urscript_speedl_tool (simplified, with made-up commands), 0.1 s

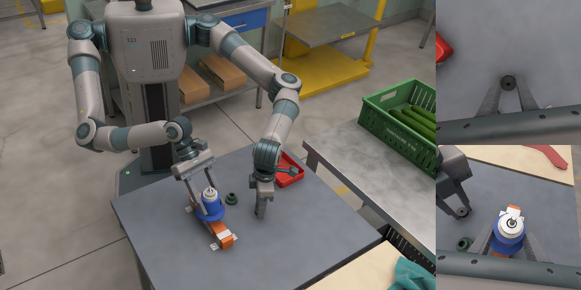R -11 954 793, 40 77 -50, -78 0 -63, 57. L 148 1032 841, 0 100 0, 3 0 -100, 35. Base. Camera 1049, 1 66 75, 100 -1 0

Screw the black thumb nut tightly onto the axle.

right: speedl(in_tool([0.023, -0.002, -0.026, 0.00, 0.00, 0.00]), a=5)
right: rq_move(159)
left: speedl(in_tool([0.000, 0.000, 0.000, 0.00, 0.00, 0.00]), a=5)
left: rq_move(209)
set_base([0.000, 0.000, 0.00])
